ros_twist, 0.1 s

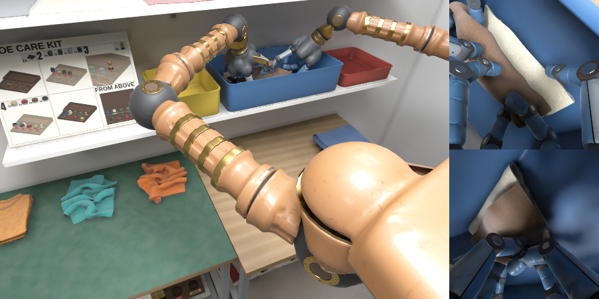R 881 -114 412, 39 44 -81, -90 0 -44, 10, tips 0 -3 174, -21 0 141, -2 26 182, -62 0 179. L 882 49 411, 41 -37 -83, -90 0 -44, 64, tips 0 59 179, 63 1 179, 1 -25 179, 21 0 142. Base. Camera -95 491 920, 73 -26 -64, -33 -94 1

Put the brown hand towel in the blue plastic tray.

right_twist: {linear: {x: 0.000, y: 0.000, z: 0.000}, angular: {x: 0.00, y: 0.00, z: 0.00}}
right_gripper: {position: 0.000}
right_thumb: {thumb_x: 0.000, thumb_y: -0.094, thumb_z: 0.055}
right_index: {index_x: 0.000, index_y: 0.000, index_z: 0.000}
right_middle: {middle_x: 0.004, middle_y: 0.121, middle_z: 0.039}
right_ring: {ring_x: 0.000, ring_y: 0.000, ring_z: 0.000}
left_twist: {linear: {x: 0.000, y: 0.000, z: 0.000}, angular: {x: 0.00, y: 0.00, z: 0.00}}
left_gripper: {position: 0.062}
left_thumb: {thumb_x: 0.000, thumb_y: 0.000, thumb_z: 0.000}
left_index: {index_x: 0.000, index_y: 0.000, index_z: 0.000}
left_middle: {middle_x: 0.000, middle_y: 0.000, middle_z: 0.000}
left_ring: {ring_x: 0.000, ring_y: 0.000, ring_z: 0.000}
cmd_vel: {linear: {x: 0.000, y: 0.000}, angular: {z: 0.00}}
